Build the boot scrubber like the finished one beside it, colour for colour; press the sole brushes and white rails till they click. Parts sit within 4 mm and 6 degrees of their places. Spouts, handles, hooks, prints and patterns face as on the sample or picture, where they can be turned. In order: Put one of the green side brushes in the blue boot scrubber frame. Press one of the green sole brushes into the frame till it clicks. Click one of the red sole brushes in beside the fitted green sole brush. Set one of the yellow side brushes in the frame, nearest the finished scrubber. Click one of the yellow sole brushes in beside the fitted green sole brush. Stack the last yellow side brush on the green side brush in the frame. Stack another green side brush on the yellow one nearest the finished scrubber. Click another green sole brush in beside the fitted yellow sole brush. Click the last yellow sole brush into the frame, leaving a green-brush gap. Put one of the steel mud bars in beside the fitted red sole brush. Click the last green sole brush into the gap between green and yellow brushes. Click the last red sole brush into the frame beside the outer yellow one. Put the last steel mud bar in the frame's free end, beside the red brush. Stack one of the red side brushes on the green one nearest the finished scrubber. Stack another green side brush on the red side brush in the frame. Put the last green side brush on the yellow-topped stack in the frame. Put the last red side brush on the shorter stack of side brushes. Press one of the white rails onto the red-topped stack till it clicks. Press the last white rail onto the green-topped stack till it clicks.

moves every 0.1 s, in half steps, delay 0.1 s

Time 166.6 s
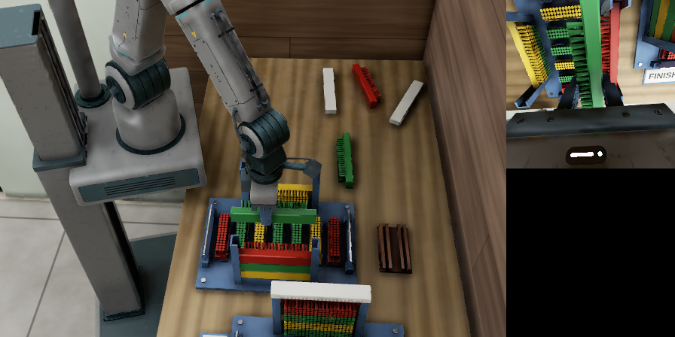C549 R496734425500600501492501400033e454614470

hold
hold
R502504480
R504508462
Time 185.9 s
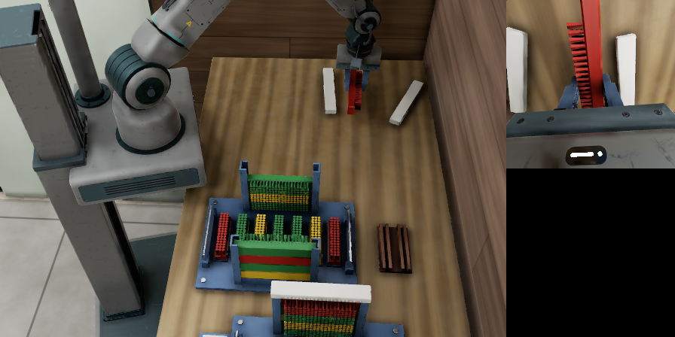C549 R558765552500600500402500519033e496646538

R446464405500548500500
R445464408500548500500
R447466407498548501500
R445468408498546501500
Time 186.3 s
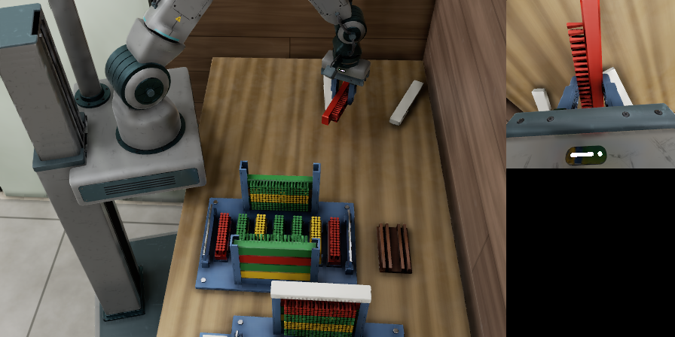C549 R545757530501600500416500555033e486632528

R447466407500546500500
R446466405501546502500
R447466407499548503500
R445466408498548501500
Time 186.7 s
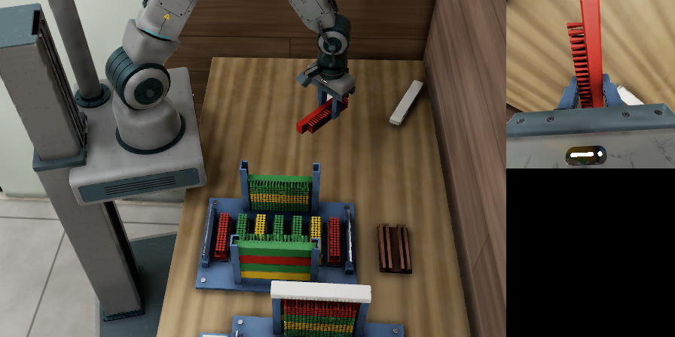C549 R534749511500600501439500579033e478623520

R445466408498546501500
R446466405500546500500
R447468407501546502500
R448468409499546503500
